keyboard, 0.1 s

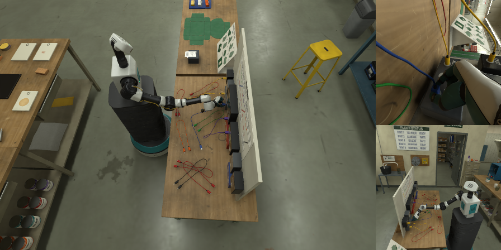R 235 1505 995, 76 65 1, -2 2 100, 6, tips 18 33 124, 16 62 126, 7 45 63, -10 43 56, -22 42 50. Base. Camera 1562, -4 88 47, 100 5 0

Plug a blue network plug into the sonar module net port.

> z10 thumb -2 -7 0 index -1 7 -1 middle 0 0 1 ring 0 -2 2 little 0 -1 1
